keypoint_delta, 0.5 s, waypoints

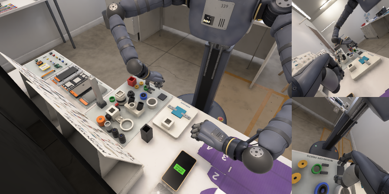R 10 691 672, 0 100 -1, 90 0 45, 36, tips 15 21 124, 24 73 125, 6 73 126, -10 40 66, -22 39 60. L 168 607 336, -33 87 38, 57 50 -65, 0, tips 21 -44 80, 18 -47 124, 6 -44 74, -10 -40 66, -22 -39 60. Base. Camera 754, -4 75 66, 100 5 0

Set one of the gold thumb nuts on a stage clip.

R467501538522500482475500520t500500500i500500500m500499499r500500500l501500499 L500500500t501499501i500499501m500500500r500500500l500500501
